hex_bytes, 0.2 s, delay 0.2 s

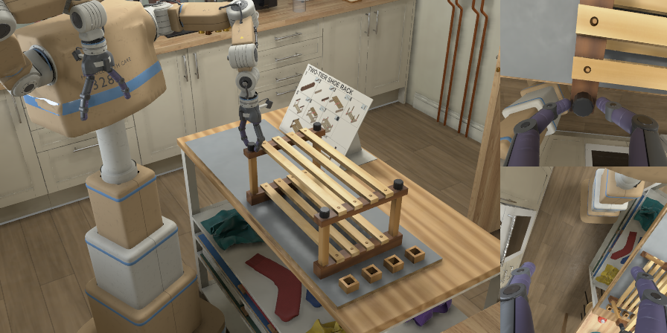R -412 635 1359, 0 100 0, 61 0 80, 126, tips 0 -74 146, 0 74 147. L -40 922 1611, 0 100 0, 61 0 -79, 33, tips 0 25 146, 0 -25 146. Base. Camera 1161, -3 53 85, 100 5 0

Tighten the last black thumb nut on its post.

8008008008008008000008008008008008008007FC8057FE8087FD2D6BBE800800800800800800800800800
